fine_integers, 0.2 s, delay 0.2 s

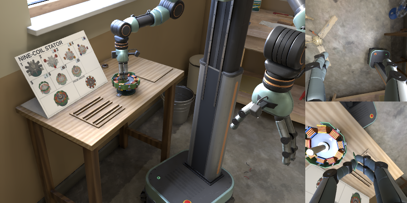R 294 -256 136, 3 7 -100, 44 90 8, 0, tips 0 -6 144, 12 6 146, -12 6 146. L 464 547 376, 0 0 -100, 0 -100 0, 126, tips 0 75 145, 12 -74 147, -12 -74 147. Base. Camera 1031 795 835, -56 -63 -54, -76 65 4
29409,-25558,13551,7053,30413,1143,0,0,-584,14438,1151,583,14597,-1152,551,14596,46412,54702,37564,31392,-1,-37,12610,0,7514,14544,1152,-7409,14653,-1152,-7409,14653,0,0,0

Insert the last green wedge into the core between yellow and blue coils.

22533,-28439,13577,-6810,30884,1218,0,0,630,13836,1152,-420,14161,-1151,-411,14182,46407,54721,37557,31404,-2,-20,12610,0,7516,14543,1151,-7410,14652,-1152,-7410,14652,-9,20,3
